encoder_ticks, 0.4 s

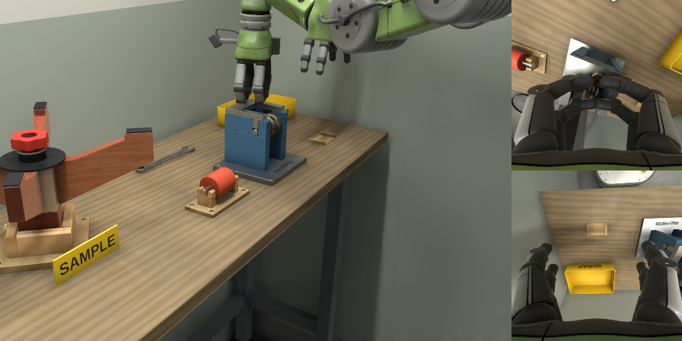R joints 6 -30 80 65 116 152 22, 440 -233 186, 0 0 -100, 3 100 0, 126, tips 18 -74 147, 18 74 147, -18 74 147, -18 -74 147. L joints -27 4 51 49 131 132 -92, 506 -20 129, 0 0 -100, 32 -95 0, 8, tips 18 11 130, 18 -12 130, -18 -6 130, -18 6 130. Torso joints 785. Base. Camera -32 922 447, 45 -80 -39, -87 -50 3
2112,1709,2953,2785,3370,3782,2300,126,18,-74,147,18,74,147,-18,74,147,-18,-74,147,1739,2098,2628,2611,3542,3552,997,8,18,11,130,18,-12,130,-18,-6,130,-18,6,130,785,0,0,2048

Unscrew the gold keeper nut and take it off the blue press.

2112,1708,2954,2785,3370,3783,2299,126,18,-74,147,18,74,147,-18,74,147,-18,-74,147,1733,2182,2502,2666,3523,3579,1599,0,18,9,128,18,-7,128,-18,-3,127,-18,3,127,785,0,0,2048
